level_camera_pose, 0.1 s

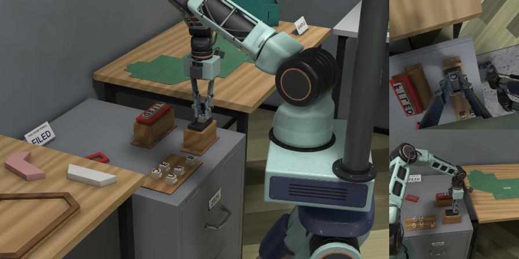R 26 875 1817, 2 100 0, 89 -2 -45, 21. Base. Camera 1694, 0 46 89, 100 0 0
R507719704502600500589498455021 B500500500

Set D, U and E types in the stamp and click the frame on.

R507719704502600500589498455016
